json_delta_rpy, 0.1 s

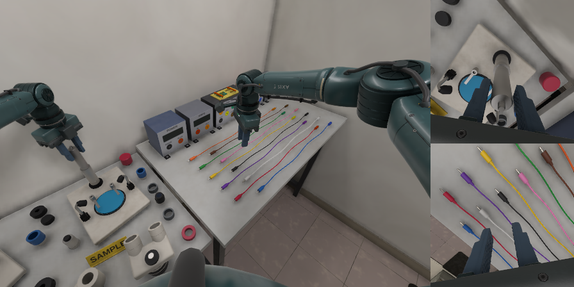R 593 -164 962, 0 0 -100, 99 12 0, 28. L 605 406 950, 0 0 -100, 93 -38 0, 33. Base. Camera 113 -10 1374, 75 -9 -65, -12 -99 0

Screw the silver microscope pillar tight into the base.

{"left": {"position": {"x": 0.5, "y": 0.3, "z": 0.0}, "rotation": {"roll": 0.1, "pitch": 0.2, "yaw": 11.5}}}
